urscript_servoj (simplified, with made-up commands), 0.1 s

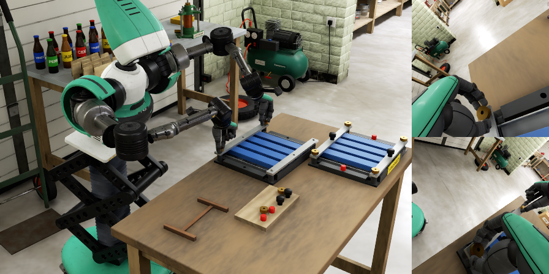R joints 105 33 -89 103 114 -62 -42, 440 39 62, -1 0 -100, -28 96 0, 20, tips 15 29 124, 24 64 125, 6 65 125, -10 40 66, -22 39 59. L joints 129 57 -116 112 74 -107 137, 503 316 63, 1 0 -100, -7 -100 0, 21, tips 15 -29 125, 24 -65 125, 7 -65 125, -10 -40 66, -22 -39 59. Torso joints 144. Base. Camera 1131 -1456 940, -40 80 -45, 90 44 0
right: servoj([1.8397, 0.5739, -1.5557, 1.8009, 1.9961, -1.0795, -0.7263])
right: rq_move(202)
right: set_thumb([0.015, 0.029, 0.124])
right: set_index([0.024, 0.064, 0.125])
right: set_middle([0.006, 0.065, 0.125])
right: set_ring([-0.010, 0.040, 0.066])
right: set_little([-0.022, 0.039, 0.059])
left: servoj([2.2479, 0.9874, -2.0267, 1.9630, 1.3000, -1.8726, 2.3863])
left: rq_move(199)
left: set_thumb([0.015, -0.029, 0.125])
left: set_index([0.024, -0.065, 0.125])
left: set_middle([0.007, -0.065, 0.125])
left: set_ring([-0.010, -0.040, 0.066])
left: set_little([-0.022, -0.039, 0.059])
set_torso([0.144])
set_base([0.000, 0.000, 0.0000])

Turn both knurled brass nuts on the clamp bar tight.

right: servoj([1.8238, 0.5587, -1.5438, 1.7752, 2.0164, -1.1110, -0.7891])
right: rq_move(249)
right: set_thumb([0.017, 0.048, 0.118])
right: set_index([0.023, 0.055, 0.122])
right: set_middle([0.006, 0.055, 0.121])
right: set_ring([-0.010, 0.040, 0.063])
right: set_little([-0.021, 0.039, 0.056])
left: servoj([2.2353, 0.9716, -2.0220, 1.9360, 1.3289, -1.8905, 2.4247])
left: rq_move(245)
left: set_thumb([0.016, -0.042, 0.121])
left: set_index([0.023, -0.061, 0.124])
left: set_middle([0.006, -0.060, 0.123])
left: set_ring([-0.010, -0.040, 0.064])
left: set_little([-0.021, -0.039, 0.057])
set_torso([0.145])
set_base([0.000, 0.000, 0.0001])
